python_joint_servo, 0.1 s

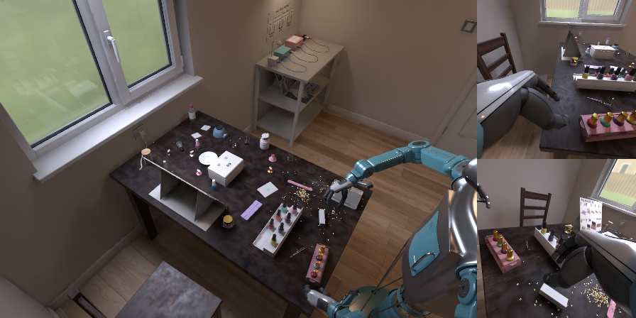R joints 45 57 -60 107 71 -34 22, 465 -158 921, -8 45 -89, 90 41 13, 34, tips 15 22 125, 21 72 126, 4 71 125. L joints 6 65 -32 114 36 -23 78, 440 255 892, 16 -66 -74, -97 -24 0, 21, tips 15 -21 124, 15 -73 126, 7 -43 74. Torso joints 355. Base. Camera 522 787 2058, 31 -64 -71, -90 -44 0
right.servo_j([0.777, 0.989, -1.054, 1.872, 1.238, -0.585, 0.389])
right.gripper.move(0.034)
right.move_thumb(0.015, 0.022, 0.125)
right.move_index(0.021, 0.072, 0.126)
right.move_middle(0.004, 0.071, 0.125)
left.servo_j([0.103, 1.134, -0.557, 1.991, 0.626, -0.394, 1.355])
left.gripper.move(0.021)
left.move_thumb(0.015, -0.021, 0.124)
left.move_index(0.015, -0.073, 0.126)
left.move_middle(0.007, -0.043, 0.074)
torso.move(0.355)
base.move(0.000, 0.000, 0.000)

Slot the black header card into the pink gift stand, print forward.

right.servo_j([0.829, 1.027, -1.066, 1.789, 1.573, -0.651, -0.046])
right.gripper.move(0.028)
right.move_thumb(0.015, 0.024, 0.125)
right.move_index(0.021, 0.070, 0.126)
right.move_middle(0.004, 0.069, 0.125)
left.gripper.move(0.022)
left.move_index(0.015, -0.072, 0.126)
left.move_middle(0.007, -0.043, 0.073)
